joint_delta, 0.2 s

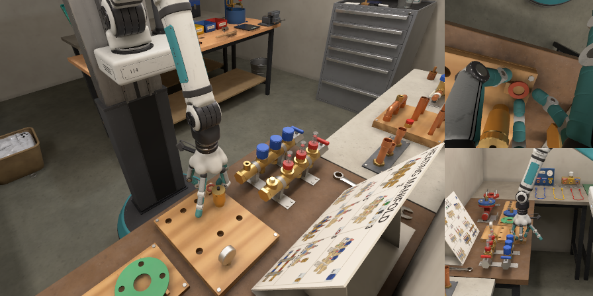R joints 4 49 111 -1 20 -58, 528 -32 15, 0 -1 -100, 58 82 -1, 41, tips 0 -29 146, 113 -37 129, 17 23 147, -16 23 147, -110 -35 132. Torso joints 785. Base. Camera 997 -326 585, -64 47 -61, 62 78 -5

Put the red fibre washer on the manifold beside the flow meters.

R500500500500499500493t500505500i500500500m497496500r503496500l497499497 B500500500
